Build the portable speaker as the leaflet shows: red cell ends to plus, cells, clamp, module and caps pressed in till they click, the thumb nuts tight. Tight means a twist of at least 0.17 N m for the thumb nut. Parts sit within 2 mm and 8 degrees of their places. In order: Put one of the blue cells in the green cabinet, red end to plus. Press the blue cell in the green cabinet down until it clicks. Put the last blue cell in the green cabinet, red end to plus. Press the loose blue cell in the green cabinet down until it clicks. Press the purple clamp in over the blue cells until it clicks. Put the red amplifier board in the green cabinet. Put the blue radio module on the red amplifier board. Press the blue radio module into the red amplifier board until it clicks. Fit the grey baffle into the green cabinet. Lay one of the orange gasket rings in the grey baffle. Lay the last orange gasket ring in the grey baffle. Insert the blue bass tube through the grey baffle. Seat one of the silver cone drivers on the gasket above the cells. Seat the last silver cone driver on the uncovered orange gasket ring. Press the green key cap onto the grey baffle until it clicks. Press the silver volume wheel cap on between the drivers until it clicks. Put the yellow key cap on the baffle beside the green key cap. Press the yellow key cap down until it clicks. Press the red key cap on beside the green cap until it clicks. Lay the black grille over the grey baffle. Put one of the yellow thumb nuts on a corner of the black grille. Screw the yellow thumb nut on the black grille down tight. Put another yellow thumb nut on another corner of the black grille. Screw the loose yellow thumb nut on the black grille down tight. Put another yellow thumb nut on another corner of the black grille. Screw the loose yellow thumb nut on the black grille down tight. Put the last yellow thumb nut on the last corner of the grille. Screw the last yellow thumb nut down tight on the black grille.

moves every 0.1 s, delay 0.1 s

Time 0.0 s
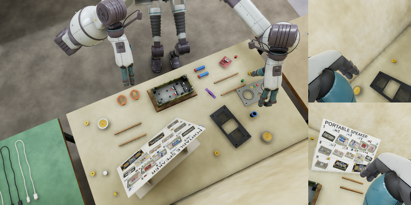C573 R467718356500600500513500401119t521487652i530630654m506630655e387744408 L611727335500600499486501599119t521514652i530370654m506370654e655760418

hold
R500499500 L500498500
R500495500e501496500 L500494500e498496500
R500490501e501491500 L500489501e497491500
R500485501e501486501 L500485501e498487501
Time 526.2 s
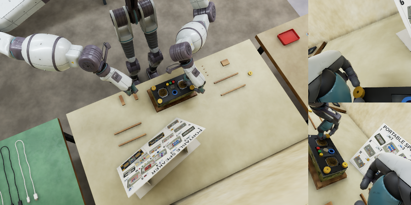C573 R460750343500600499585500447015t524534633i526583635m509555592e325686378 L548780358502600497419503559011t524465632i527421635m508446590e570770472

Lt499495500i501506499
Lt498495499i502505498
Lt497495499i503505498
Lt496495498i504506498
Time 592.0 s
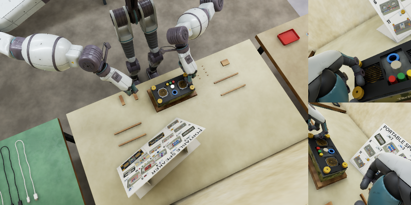C573 R460750343500600499585500447015t524534633i526583635m509555592e325686378 L540780376503600499437503578010t514463633i537421636m509445590e581766489

Lt510501499i492500499
Lt504497499i497504499
Lt501494499i500507499
Lt499494499i501507499
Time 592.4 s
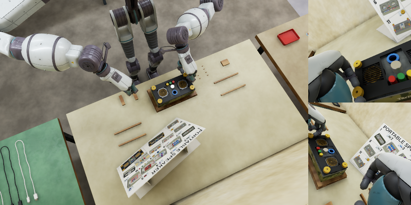C573 R460750343500600499585500447015t524534633i526583635m509555592e325686378 L540780376503600499437503578011t526464632i526421635m509445590e581766489

Lt498495499
Lt497496499
Lt496495499i503506498
Lt495495499i505506498
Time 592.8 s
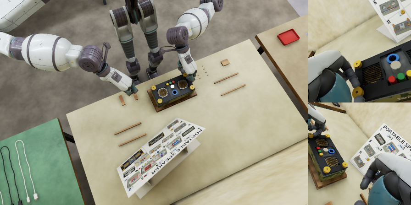C573 R460750343500600499585500447015t524534633i526583635m509555592e325686378 L539780376503600499437503578009t524462633i527422636m509445590e581766489

Lt494494499i506507498
Lt494493498i505508498
Lt495492498i504508498
Lt496492498i502508498
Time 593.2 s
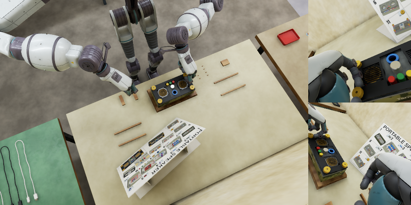C573 R460750343500600499585500447015t524534633i526583635m509555592e325686378 L539780376503600499437503578005t516460633i535425636m509445590e581766488

Lt496497500i503503500
Lt496500500i503499500
Lt495502500i503497500
Lt498504500i501496500
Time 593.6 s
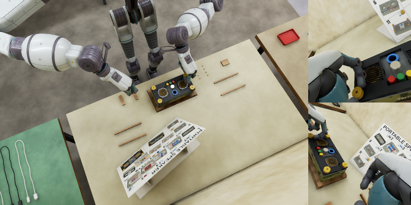C573 R460750343500600499585500447015t524534633i526583635m509555592e325686378 L539780376503600499437503578002t510459633i540427636m509445590e581766488

Lt505505500i496494500
Lt513505500i490493500
Lt515504500i486495500
Lt512502499i490498499
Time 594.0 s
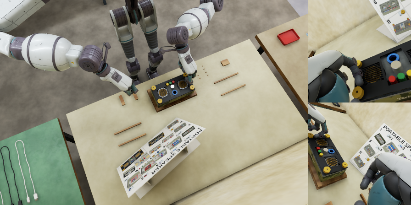C573 R460750343500600499585500447015t524534633i526583635m509555592e325686378 L540780376503600499437503578012t518464633i534419636m509445590e581766489

Lt506499499i495503499
Lt502496499i499506499
Lt500494499i500508499
Lt499495500i501506499
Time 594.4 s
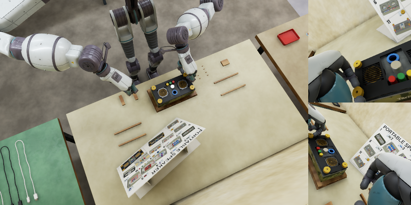C573 R460750343500600499585500447015t524534633i526583635m509555592e325686378 L540780376503600499437503578009t526463632i526422635m509445590e581766489

Lt498496499
Lt497496499i503505498
Lt495495499i504506498
Lt494494499i506507498
Lt494493499i506507498
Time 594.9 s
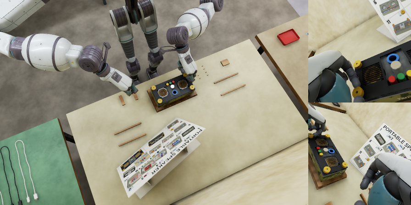C573 R460750343500600499585500447015t524534633i526583635m509555592e325686378 L539780376503600499437503578008t523462632i529423635m509445590e581766489

Lt494492499i505508498
Lt496492499i503508498
Lt497493498
Lt496499500i502501500
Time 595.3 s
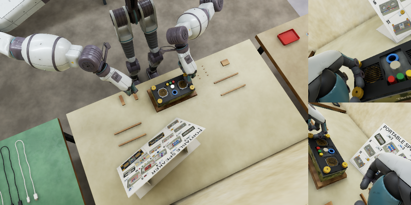C573 R460750343500600499585500447015t524534633i526583635m509555592e325686378 L539780376503600499437503578002t513458633i538428635m509445590e581766488

Lt495502500i503497500
Lt496504500i503496500
L501501500t502505500i499495500
Lt510505500i492494500
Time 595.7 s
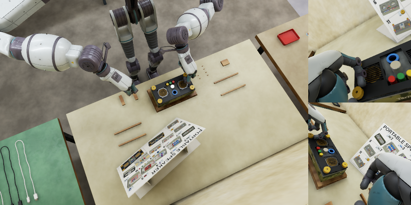C573 R460750343500600499585500447015t524534633i526583635m509555592e325686378 L540780376503600499437503578005t508460633i542425635m509445590e581766489

Lt515505500i486494500
Lt514503500i487496500
Lt508500499i493500499
Lt503497499i498505499
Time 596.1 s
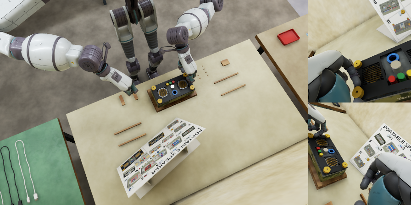C573 R460750343500600499585500447015t524534633i526583635m509555592e325686378 L540780376503600499437503578013t523465633i528418635m509445590e581766489

Lt501494499i501508499
Lt499494499i501507499
hold
Lt497496499i502505498
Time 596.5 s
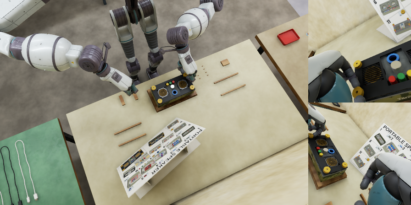C573 R460750343500600499585500447015t524534633i526583635m509555592e325686378 L540780376503600499437503578008t526462632i526422635m509445590e581766489

Lt496496499i504506498
Lt494495499i505506498
Lt494494499i506507498
Lt494493499i505507498
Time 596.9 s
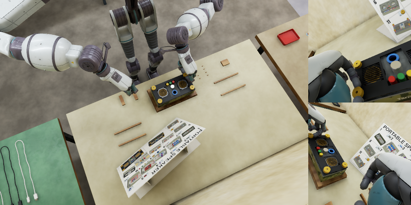C573 R460750343500600499585500447015t524534633i526583635m509555592e325686378 L539780376503600499437503578008t521462632i530423635m509445590e581766489

Lt495492499i504508498
Li502507498
Lt497498500i503502500
Lt496501500i503498500
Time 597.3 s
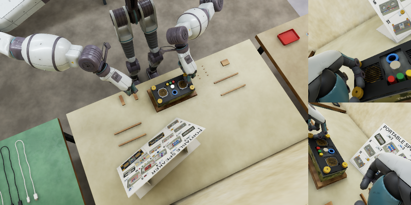C573 R460750343500600499585500447015t524534633i526583635m509555592e325686378 L539780376503600499437503578002t513458633i538428635m509445590e581766489

Lt495503500i503496500
Lt499504500i501496500
Lt506505500i494494500
Lt513505500i488494500
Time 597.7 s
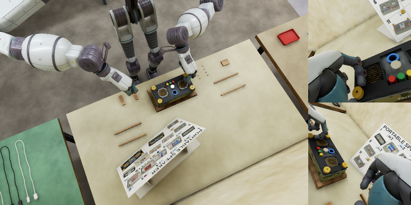C573 R460750343500600499585500447015t524534633i526583635m509555592e325686378 L540780376503600499437503578007t509461633i541424635m509445590e581766489

Lt515504500i486495500
Lt511501500i491499500
Lt505498499i496503499
Lt502495499i500507499
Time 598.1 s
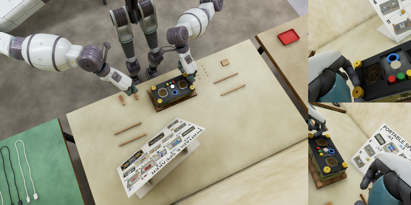C573 R460750343500600499585500447015t524534633i526583635m509555592e325686378 L540780376503600499437503578013t526465633i526419635m509445590e581766489

Lt500494499i501508499
Lt499495499
Lt497496499
Lt496496499i503505498
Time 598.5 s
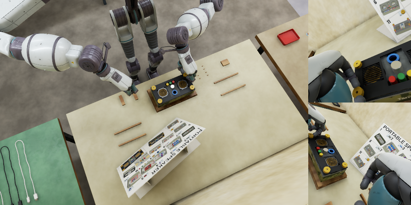C573 R460750343500600499585500447015t524534633i526583635m509555592e325686378 L540780376503600499437503578008t526462633i526422636m509445590e581766489

Lt495495499i505506498
Lt494494499i506507498
Lt494493498i505507498
Lt495492498i504508498
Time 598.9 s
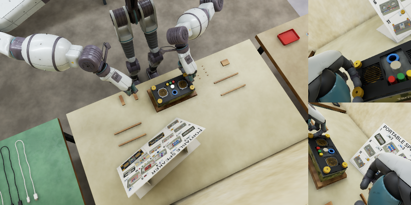C573 R460750343500600499585500447015t524534633i526583635m509555592e325686378 L539780376503600499437503578007t520462633i532423636m509445590e581766489

Lt496492499i503508498
hold
Lt496499500i503500500
Lt495502500i503497500
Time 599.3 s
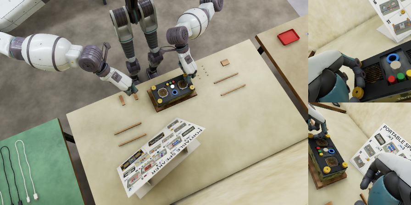C573 R460750343500600499585500447015t524534633i526583635m509555592e325686378 L539780376503600499437503578002t513458633i539428635m509445590e581766489

Lt497503499
Lt503505500i497495500
Lt511505500i491493500
Lt515505500i486494500
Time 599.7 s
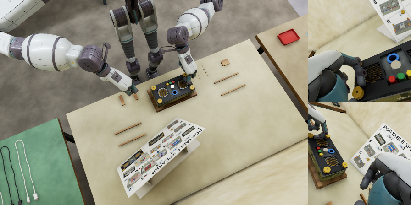C573 R460750343500600499585500447015t524534633i526583635m509555592e325686378 L540780376503600499437503578006t510461632i541424635m509445590e581766489

Lt513503500i489497500
Lt507500499i494502499
Lt503496499i499506499
Lt500494499i500508499
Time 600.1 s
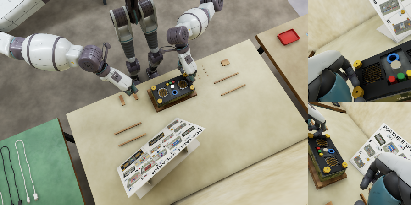C573 R460750343500600499585500447015t524534633i526583635m509555592e325686378 L540780376503600499437503578013t526465633i526419635m509445590e581766489

Lt499494499i501506499
Lt498495499
Lt497495499i503505498
Lt495495499i504506498
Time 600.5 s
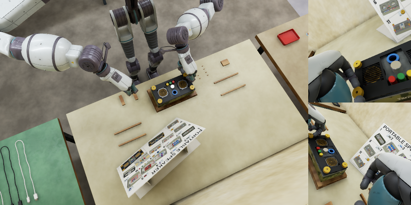C573 R460750343500600499585500447015t524534633i526583635m509555592e325686378 L539780376503600499437503578008t525462633i527422636m509445590e581766489

Lt494495499i505506498
Lt493494499i505507498
Lt494493498i505508497
Lt495492498i504508498
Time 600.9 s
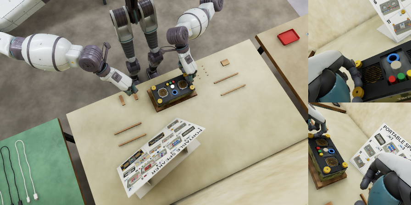C573 R460750343500600499585500447015t524534633i526583635m509555592e325686378 L540780376502600499437503578006t517461633i535425636m509445590e581766489

Lt496492498i502508498
Lt498494499i501505499
Lt496498499i501501499
Lt494501499i502497500
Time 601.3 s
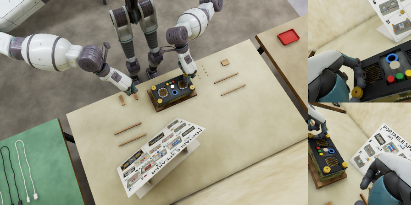C573 R460750343500600499585500447015t524534633i526583635m509555592e325686378 L539780376503600499437503578002t514459633i539429635m509445590e581766488

Lt495502499i503496500
Lt501504500i499495500
Lt508505500i493494500
Lt513505500i488494500
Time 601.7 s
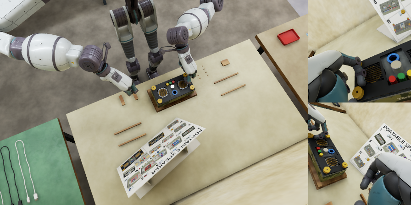C573 R460750343500600499585500447015t524534633i526583635m509555592e325686378 L540780376503600499437503578009t512462632i538422635m509445590e581766489

Lt513504500i489496500
Lt499500500i500499500
Lt502502501i497498500m500501503
Lt502502501i496498500
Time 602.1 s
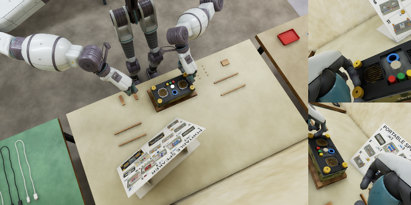C573 R460750343500600499585500447015t524534633i526583635m509555592e325686378 L540780376503600499437503578013t520465633i531418635m509445591e581766489

hold
L501499500500500501500
L501498500501500502500
hold
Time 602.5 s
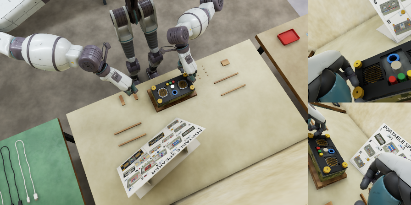C573 R460750343500600499585500447015t524534633i526583635m509555592e325686378 L540780376501600499437501578016t524467633i526417635m509446593e581766489

hold
hold
Lt500496500i500503500
Lt500495500i500505500
hold
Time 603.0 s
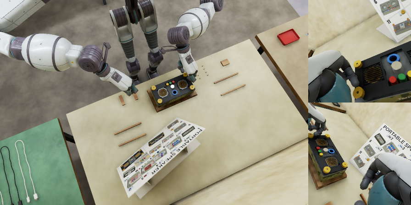C573 R460750343500600499585500447015t524534633i526583635m509555592e325686378 L540780376501600499437501578013t524465633i526418635m509446593e581766489

Lt500500499i501505500
Lt500500499i500503499
Lt501491496i502510495m500500497
Lt502483493i503516491m500501496
Lt502481492i503518491m500500496
